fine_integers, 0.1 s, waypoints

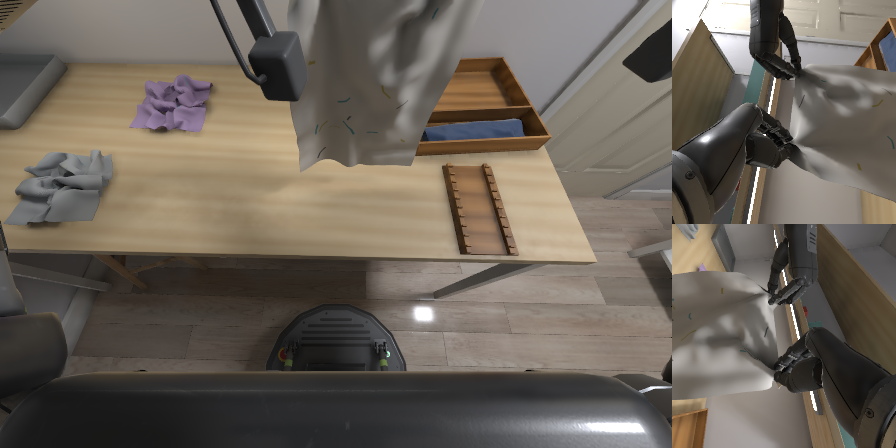R 498 -145 392, 82 7 -57, 21 89 41, 0, tips 15 36 125, 22 50 126, 3 50 127, -13 47 121, -28 49 109. L 486 14 392, 82 6 -57, -35 84 -41, 0, tips 15 -40 124, 22 -55 127, 4 -51 125, -13 -47 122, -28 -49 109. Base. Head 0 55. Camera 148 0 474, 42 0 -91, 0 -100 0
49788,-14535,39158,4809,21511,3482,0,1473,3606,12518,2162,5044,12570,331,4978,12694,-1267,4667,12136,-2769,4924,10921,48605,1447,39154,-6489,20942,-2505,0,1461,-4034,12360,2198,-5470,12673,401,-5050,12527,-1284,-4707,12175,-2784,-4858,10911,0,0,0,-4,9585

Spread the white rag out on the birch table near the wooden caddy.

49868,-14812,39125,4846,21539,3453,0,1574,4979,12078,2077,4244,12260,412,4400,12398,-1262,4756,12156,-2754,4949,10920,48639,1329,39086,-6484,20962,-2456,0,1552,-4778,12107,2048,-4378,12310,453,-4892,12394,-1283,-4727,12173,-2779,-4932,10909,2428,-11354,43,14,9583
